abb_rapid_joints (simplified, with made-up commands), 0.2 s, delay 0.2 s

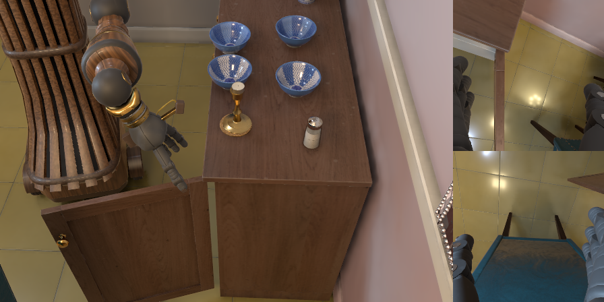R joints 26 0 89 0 -114 -90, 578 -236 446, 0 0 -100, 0 100 0, 126, tips 0 -75 145, 23 74 147, 0 74 147, -23 74 147. L joints 19 3 84 156 88 2, 609 362 392, 23 45 -86, 96 1 26, 126, tips 0 76 145, 23 -74 147, 0 -74 146, -23 -74 147. Torso joints 736. Camera 1303 355 1236, -64 11 -76, 18 98 -1
T_ROB_R: MoveAbsJ [25.7,0.0,88.6,-0.1,-114.2,-90.0], v10, fine, tool0;
T_ROB_R: g_MoveTo 126.1;
T_ROB_R: Set_thumb [0.0,-75.3,145.1];
T_ROB_R: Set_index [23.0,73.6,146.7];
T_ROB_R: Set_middle [0.0,73.6,146.7];
T_ROB_R: Set_ring [-23.0,73.6,146.7];
T_ROB_L: MoveAbsJ [18.8,2.6,84.0,155.6,87.9,1.6], v10, fine, tool0;
T_ROB_L: g_MoveTo 126.1;
T_ROB_L: Set_thumb [0.0,75.8,144.6];
T_ROB_L: Set_index [23.0,-74.3,146.5];
T_ROB_L: Set_middle [0.0,-74.2,146.3];
T_ROB_L: Set_ring [-23.0,-74.2,146.6];
Set_torso [736.3];

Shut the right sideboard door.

T_ROB_L: MoveAbsJ [26.9,-0.2,66.4,159.3,73.4,10.5], v400, fine, tool0;
T_ROB_L: Set_thumb [0.0,75.8,144.9];
T_ROB_L: Set_index [23.0,-74.3,146.4];
T_ROB_L: Set_middle [0.0,-73.8,146.3];
T_ROB_L: Set_ring [-23.0,-74.9,146.1];
